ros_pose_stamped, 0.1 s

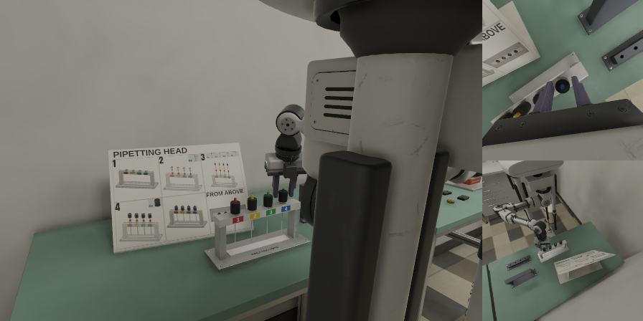R 617 -208 160, 24 -14 -96, -42 -91 3, 35. Base. Camera 11 322 449, 82 -52 -24, -54 -84 1
pose: {position: {x: 0.6165, y: -0.2082, z: 0.1600}, orientation: {x: 0.967, y: -0.212, z: 0.134, w: 0.043}}
gripper: {position: 0.0350}
base: {forward: 0.0000, left: 0.0000, turn_left: 0.000}

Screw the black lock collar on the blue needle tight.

pose: {position: {x: 0.6173, y: -0.2084, z: 0.1574}, orientation: {x: 0.989, y: -0.135, z: 0.060, w: 0.024}}
